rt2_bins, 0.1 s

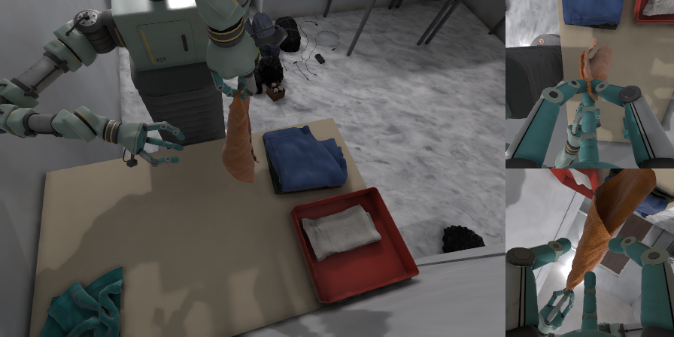R 488 -36 280, 35 90 -28, -93 36 0, 55, tips 0 -36 147, 31 18 147, -31 18 147. L 505 144 480, -7 17 -98, 87 50 2, 1, tips 0 8 147, 6 -6 148, -7 -6 148. Base. Camera 887 47 897, -41 16 -90, 26 96 5

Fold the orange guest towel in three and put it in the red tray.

0 128 128 128 128 128 128 154 128 128 128 128 128 128 128 128 128 128 128 128 128 128 128 188 128 128 128 128 128 128 128 128 128 128 128 128
